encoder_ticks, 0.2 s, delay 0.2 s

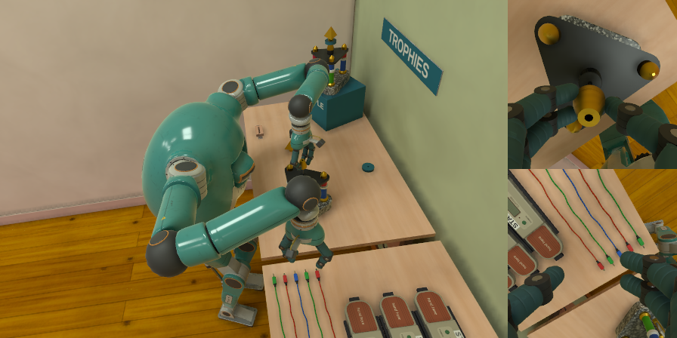R joints 107 99 -67 106 -70 101 47, 429 -385 305, 1 1 -100, -97 22 -1, 50, tips 0 -34 146, 12 33 147, -12 33 147. L joints 112 48 -64 121 -76 96 -16, 356 41 236, 0 0 -100, -41 -91 0, 21, tips 0 18 145, 12 -20 146, -12 -20 146. Torso joints 429. Base. Camera 509 -874 1056, -26 70 -66, 96 24 -11
3270,3179,1284,3253,1251,3193,2586,50,0,-34,146,12,33,147,-12,33,147,3318,2597,1318,3423,1180,3140,1870,21,0,18,145,12,-20,146,-12,-20,146,429,0,0,2048

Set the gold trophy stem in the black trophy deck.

3270,3180,1284,3254,1251,3193,2586,50,0,-35,146,12,33,147,-12,33,147,3276,2588,1288,3441,1123,3114,1877,7,0,6,140,12,-10,143,-12,-10,143,429,0,0,2048
